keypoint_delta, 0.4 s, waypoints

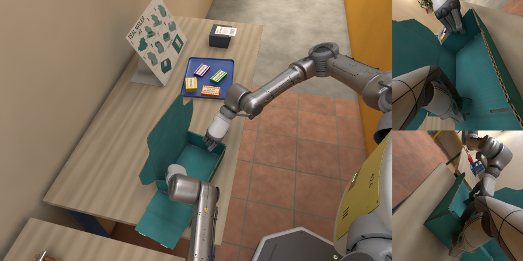R 28 909 643, -35 93 7, -44 -10 -89, 2, tips 17 35 123, 20 57 120, 7 49 64, -11 46 60. L -112 920 472, -35 94 1, -2 0 -100, 0, tips 18 -42 122, 19 -60 123, 7 -49 66, -11 -46 61. Base. Camera 957, -2 78 62, 100 3 0

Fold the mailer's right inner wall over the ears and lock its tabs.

R502517502499500493503501501t501516495i500497498m501499504r500500500 L501437507500499496501499505t499503500i499497501m500501513r500503510 B500500500
